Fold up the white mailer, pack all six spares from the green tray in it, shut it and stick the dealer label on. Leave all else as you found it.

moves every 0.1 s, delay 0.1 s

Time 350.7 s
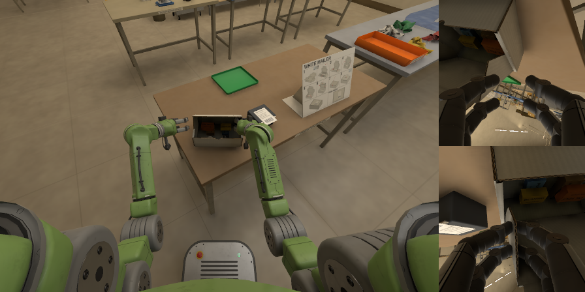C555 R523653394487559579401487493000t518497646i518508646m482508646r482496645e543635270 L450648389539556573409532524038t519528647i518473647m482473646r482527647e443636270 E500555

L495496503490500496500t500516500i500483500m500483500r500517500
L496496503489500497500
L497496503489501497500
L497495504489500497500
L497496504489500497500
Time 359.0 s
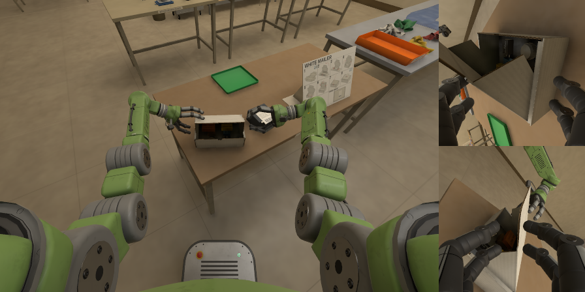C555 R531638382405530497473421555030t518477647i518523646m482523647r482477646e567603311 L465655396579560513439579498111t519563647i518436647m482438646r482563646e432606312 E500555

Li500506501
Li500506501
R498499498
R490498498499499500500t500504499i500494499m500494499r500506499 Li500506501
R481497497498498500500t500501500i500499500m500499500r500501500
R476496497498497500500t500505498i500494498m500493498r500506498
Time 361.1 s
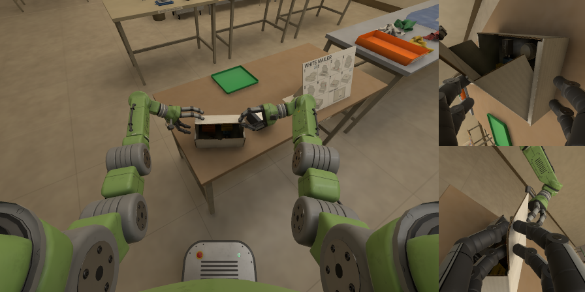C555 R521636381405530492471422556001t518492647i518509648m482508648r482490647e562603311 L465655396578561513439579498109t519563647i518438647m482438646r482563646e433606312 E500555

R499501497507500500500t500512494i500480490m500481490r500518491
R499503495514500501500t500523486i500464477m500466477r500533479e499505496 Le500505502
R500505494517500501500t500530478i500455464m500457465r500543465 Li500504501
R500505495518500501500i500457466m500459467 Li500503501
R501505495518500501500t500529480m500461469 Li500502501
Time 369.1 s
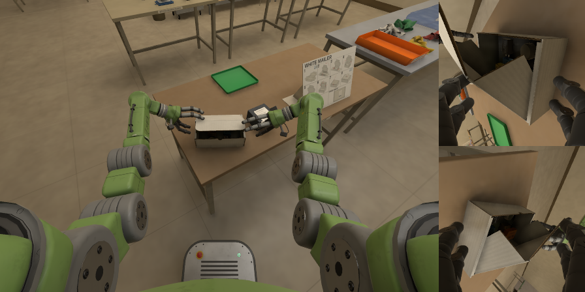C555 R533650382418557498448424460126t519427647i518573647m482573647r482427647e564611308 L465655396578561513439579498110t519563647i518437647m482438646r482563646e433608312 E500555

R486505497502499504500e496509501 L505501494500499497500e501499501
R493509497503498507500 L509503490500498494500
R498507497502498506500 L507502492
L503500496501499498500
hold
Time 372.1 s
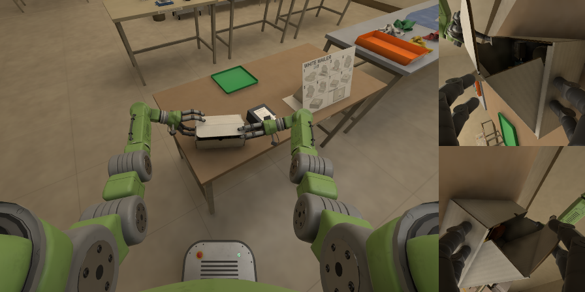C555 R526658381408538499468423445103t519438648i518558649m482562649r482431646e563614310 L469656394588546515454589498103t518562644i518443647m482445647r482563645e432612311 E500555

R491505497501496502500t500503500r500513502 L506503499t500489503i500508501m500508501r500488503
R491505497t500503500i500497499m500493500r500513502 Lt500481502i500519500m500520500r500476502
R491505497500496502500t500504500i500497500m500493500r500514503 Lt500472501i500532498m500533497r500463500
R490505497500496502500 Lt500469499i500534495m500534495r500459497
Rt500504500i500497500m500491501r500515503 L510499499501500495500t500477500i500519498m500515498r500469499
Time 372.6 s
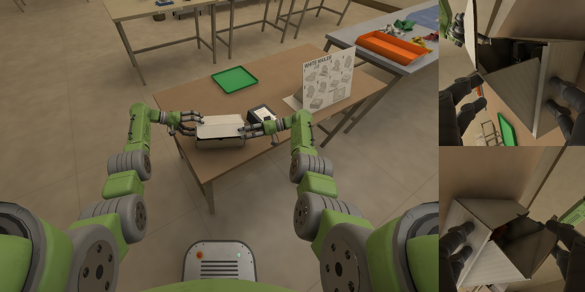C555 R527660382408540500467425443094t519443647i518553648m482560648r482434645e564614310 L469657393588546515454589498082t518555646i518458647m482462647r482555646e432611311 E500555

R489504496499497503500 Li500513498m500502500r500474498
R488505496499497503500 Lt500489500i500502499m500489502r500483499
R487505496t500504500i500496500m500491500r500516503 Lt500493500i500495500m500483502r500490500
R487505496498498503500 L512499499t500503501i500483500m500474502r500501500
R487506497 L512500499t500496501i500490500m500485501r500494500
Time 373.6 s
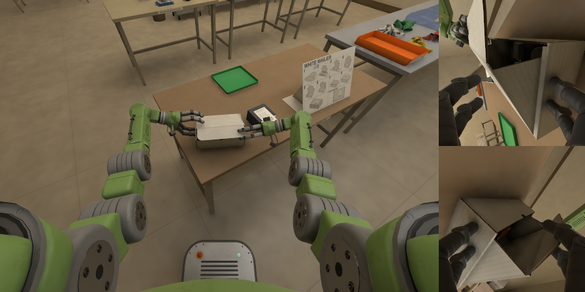C555 R526662384409541504465428440086t519448647i518549648m482560646r482439645e563616309 L469657394588545515454589499091t518557646i518450647m482450647r482557646e431611312 E500555

R487515498486505506500 L510503499500500496500t501489502i500500499r500488502
R486515497484506506500 L510504500t501489501i500505500m500505500r500491501
R485515496482506506500 L510503500499500496500t500483501i500515500m500515500r500483501
R485512497482506506500 Lt500476500i500525499m500526498r500472500
R485511496482506506500 L510502499499499495500t500474499i500526497m500526497r500469499
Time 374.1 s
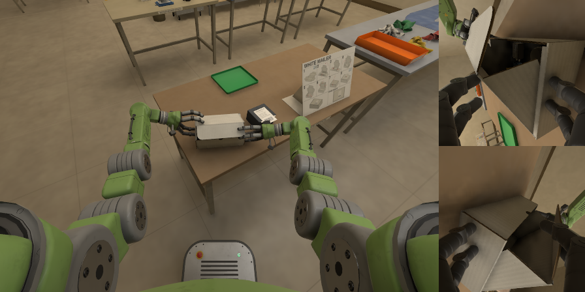C555 R526666385407536509464417458084t518445646i518545648m482572643r482443646e564616310 L469657394587546515453588499088t518556646i518452647m482452647r482556646e431611312 E500555

R484509497482507506500 L511503498499499495500t501480500i500518499m500510499r500477500
R484506498482507506500 L511502497499500495500t501483500i500514499m500497500r500482500
R485504498485505506500 Lt501487501i500509500m500488502r500488501
Lt501489501i500506500m500487501r500491501
Lt501490501i500505500m500489501r500493501
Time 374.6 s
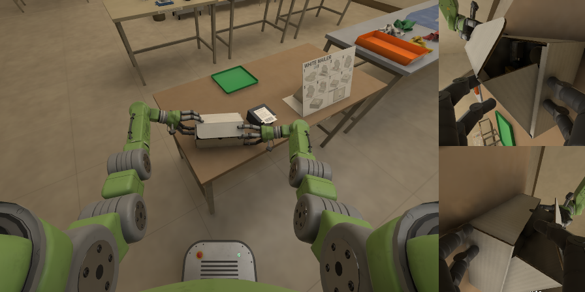C555 R526668384407535511463410476081t517440646i518537648m482576642r482443647e564617308 L468657395587547516453588496085t518554646i518453647m482468646r482554646e431611311 E500555

R485503498490502504500 Lt501491501i500503500m500492500r500494501
Lt501491501i500502500m500494500r500495501
R486504498 Lt501491501i500501500m500495500r500495501
Lm500496500r500495501
Li500501500m500497500
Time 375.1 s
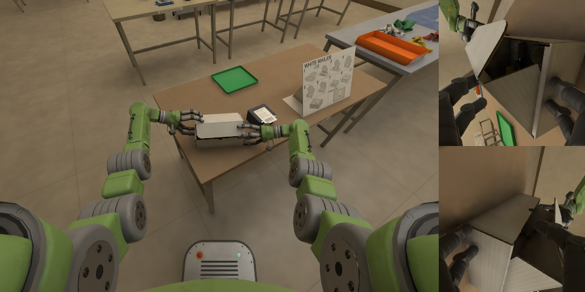C555 R526668384407536511463410477082t517440646i518538648m482577641r482443647e563617308 L468657395587546516454589497090t518557645i518451646m482456647r482557646e431611312 E500555

Lt501490502m500498500r500495501
R486504497494502505500 Lm500498500
R486505495497502505500 Lt501490502i500501501
R487505494499501505500
R487505494500501506500 Li500501500r500495501
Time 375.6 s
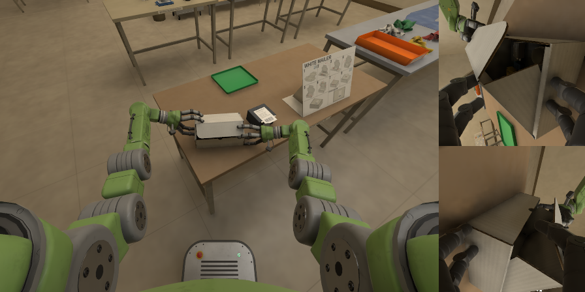C555 R525668384407535512463410476083t517439645i518539648m482576642r482442647e563619307 L468656395587546516454589497092t518558645i518450646m482453647r482558646e431611312 E500555

R486505496497501505500 Lt501492501m500499500r500494501
R486504498492501505500 Lt501491501i500502500m500501500r500492501
R486504499489500505500 Li500501500m500500501r500493501
R486504500488500504500 Lt501489501i500503500m500502500
R486504500487501504500 Lt501488502m500502500r500492501
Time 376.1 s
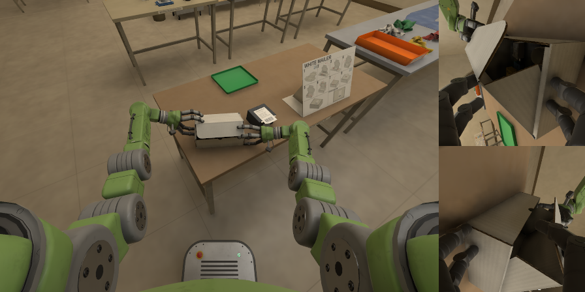C555 R525668384407535513463410476084t517439645i518539648m482576642r482443647e563619307 L468657395587546516453588498092t518558645i518450646m482452647r482558646e431611312 E500555

R486504501486501504500 Lt501486502i500508501m500505500r500489502
R486504501485501504500 Li500509501m500504500
R486503500485501505500 L511504497t501487502i500507501m500502500r500490502
R487503498488501505500t501512501i500498499m500480502r500511501 Lt501489501i500504500m500499500r500492501
Rt501513501i500495499m500480502r500512501 Li500503500m500497500r500493501
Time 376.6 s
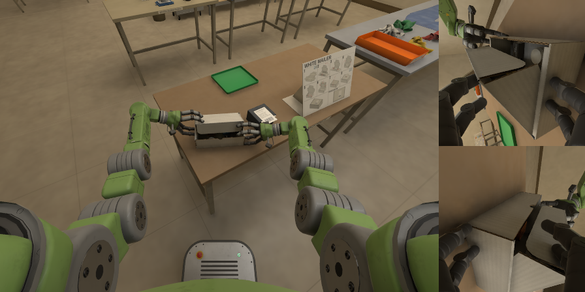C555 R525668387408538508461409489092t517439645i518548648m482564645r482444646e564612314 L468657395587546516453588497090t518558645i518451647m482456647r482557646e432611312 E500555

Rt501515501i500493499m500482501r500514501 Lt501490501i500502500r500494501
Rt501517502i500492500m500484501r500516501 Li500502500m500497500r500495501
Rt501519501i500491499m500484500r500518501 Lt501491502
R484501493498499501500t501520501i500490499m500483499r500521500 L514503496500500500500i500501500
R482501492500498495500t501523501i500490499m500481499r500523500e486515486 L517504496500501506500m500499500r500495501
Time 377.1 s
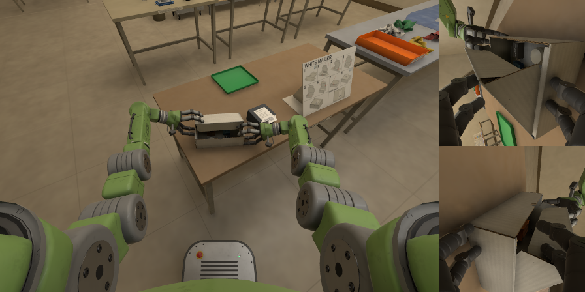C555 R525669387408539508460408492081t517442646i518539647m482549647r482447646e564611314 L468657394587547515453588497091t518558645i518451647m482453647r482557646e431611311 E500555

R481501491501498493500t501524499i500490498m500481498r500526498e485518485 L518504495501502508500
R482500493502498494500t501525499i500489498m500484498r500528498 L518504495502502507500r500495501
R484500495503497495500t501526498i500490497m500487498r500530497 L518505495502501507500t501488502i500503501m500501500r500492502
R485499497503497495500t501518499i500501500m500499500r500521499 L518506495501501506500t501485502i500507501m500505500r500488502
R485499497503497495500t501511500i500510502m500509502r500513501 L517506495501502505500t501482502i500510501m500508500r500483502
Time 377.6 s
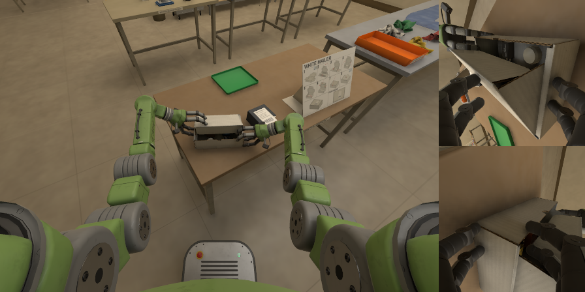C555 R523672384417556508444419485056t518452646i518524644m482527645r482453646e559620305 L471658394575564515435576501095t518561645i518450646m482453647r482561645e437613308 E500555

R485499497504496496500 L517506495502502505500i500509500
R485498498504496496500 L517506495502502505500
R486499498504496496500m500506500r500513500 L517506495502503505500
R487500498503495496500t500509500i500502500m500506500r500513500 L516506496502503505500t500483502i500505501m500499500r500484502
R488501498503495496500t500508500i500504500m500507500r500512500 L516506496502503505500t500484502i500502501m500497500r500486502
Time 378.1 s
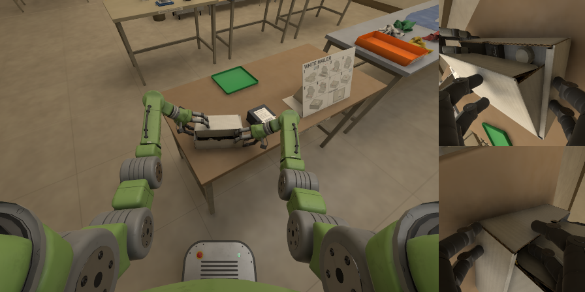C555 R522673383427567509433430476065t518453646i518534646m482531646r482451646e555623301 L473660393564576514423564506090t518561645i518454646m482460647r482562645e441613307 E500555

Rt500507500i500505500m500508500r500511501 L515505496501502503500t500486502i500500501m500495500r500487502
R490500499500498502500t500506500i500505500m500508500r500510501 Li500499501m500495500r500487502
Ri500503500r500511501 Lt501486502i500499500m500496500r500487502
Rt500510500i500497500m500501500r500515501 Lt501486502i500499500m500497500r500487502
Rt500510500m500499500 Lm500497500
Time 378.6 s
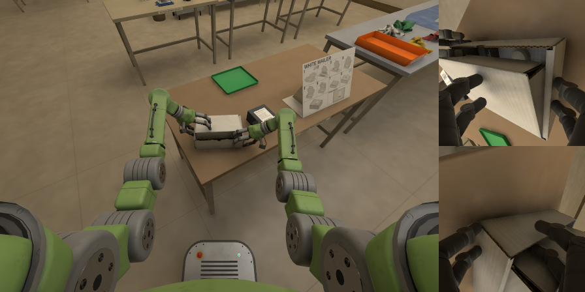C555 R521674382431572509429436471070t518453646i518539646m482536646r482449645e553624300 L474661392557581514418557509093t518562645i518453647m482455647r482565645e443613306 E500555

R494498499t500504500i500498500m500499500r500507501 L506504497500500497500t501485502i500502500m500500499r500485502
R498497498t500499500i500502500m500501500r500500501 L499504496499499498500t500481501i500508500m500506499r500479502
R502495497t500499500i500504500r500499500 L492504496497499500500
R506494496t500498500i500505500m500503500r500498500 L488502496497499501500i500513500m500505500r500484502
R510490493i500504500 L491504495498500503500i500511500
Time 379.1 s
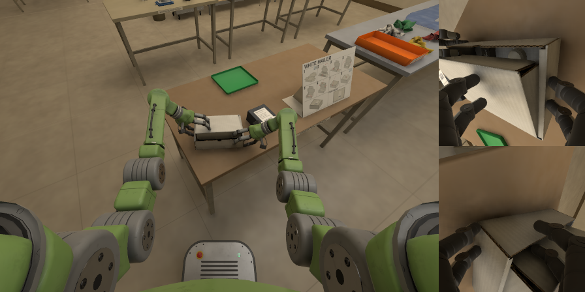C555 R521673381430571508430435471071t518451646i518538646m482536646r482447646e554624300 L472662391556582513417556506086t518552646i518449646m482458646r482554646e443613306 E500555

R514486489t500503501i500499500m500499501r500504501 L497510492499502505500t500496500i500508500m500502500r500494500e502505500
R515482488t500510501i500492500m500492501r500509501 L501513492499503506500t500508500i500492500m500489500r500505499e504507502
R515479490t500514500i500488500m500488500r500514501 L501513493498503506500i500489500e505504504
R511483495t500512500i500488500m500488500r500513500 L501508496i500488500e503500504
R505493498t500512500i500488500m500495500r500512500 Li500493500e502499503
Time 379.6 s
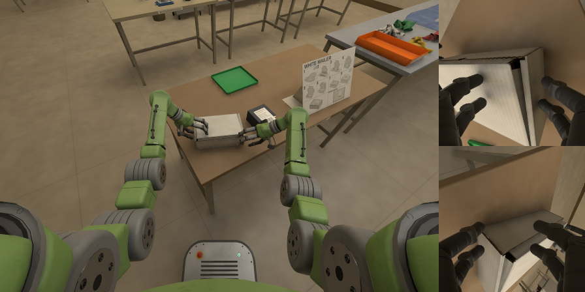C555 R528665377429570508431434471060t518459647i518535646m482532647r482454646e556624296 L470666389550586508413549507082t518549646i518450647m482453647r482548647e443615307 E500555

Rt500512500i500495500m500495500r500512500 L500501499500500501500
Rt500511500i500495500r500512500
Rt500505500r500512500 Li500501500
R502496499i500497500m500497500r500502500 L500500499i500502500
R508486499t500510497i500484496m500485496r500513497 L501504499499501501500i500503500
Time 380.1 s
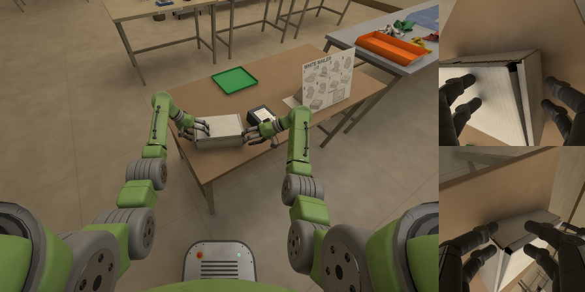C555 R530664377429570507431433471033t518475647i518524646m482524647r482471647e557623296 L470668388549587507413548507092t518552646i518443646m482449646r482551646e444615307 E500555

R513476500t500502500i500499500m500499500r500503500 L502508499498501503500i500504500
R515471503i500502500m500503500 L502510499498501504500
R513474504 L501505499498501503500i500504501
R507485502i500504501m500504501r500499501 L498492499i500504501
R502494500 L493478499t500497501i500506501m500505501r500495501
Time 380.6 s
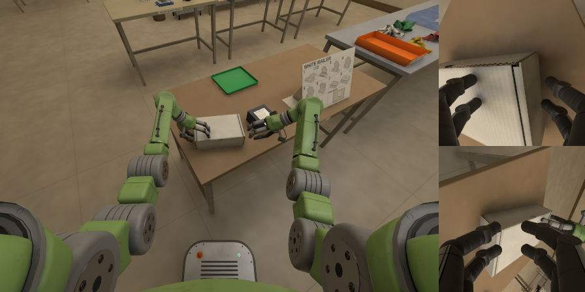C555 R536653378429570508431433471027t518478647i518521646m482522646r482477646e560618299 L470671388546589503411545507090t518552646i518446646m482449646r482551646e445614309 E500555

L483466500t500491500i500510500m500510500r500489500
L475460501t500489500i500512500m500513500r500487500
L471458503t500491500i500512500m500512500r500488500
L473463503t500494500i500512500m500512500r500488500
L484478501t500496500i500512500m500512500r500488500
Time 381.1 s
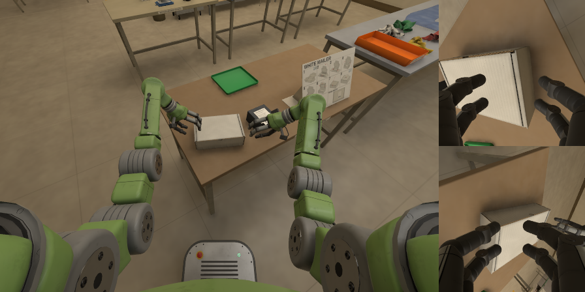C555 R536652378429570507431433471029t518477647i518523647m482523647r482477647e560617299 L461655389545589503411545507067t518542646i518459647m482460646r482539646e440606310 E500555

Lt500492500i500512500m500512500r500488500
Lt500488500i500512500m500510500r500494500
Lt500488500i500505500m500505500r500495500
Lt500493500m500501500r500499500
Lt500497499i500507498m500508498r500491498
